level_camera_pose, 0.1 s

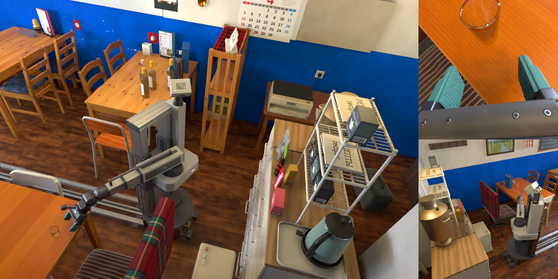R -667 1423 773, -58 65 -50, -65 0 76, 78. Base. Camera 2169, 6 67 74, 100 -9 0
R333856443442565450435500576078 B500500500

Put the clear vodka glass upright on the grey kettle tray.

R332856442
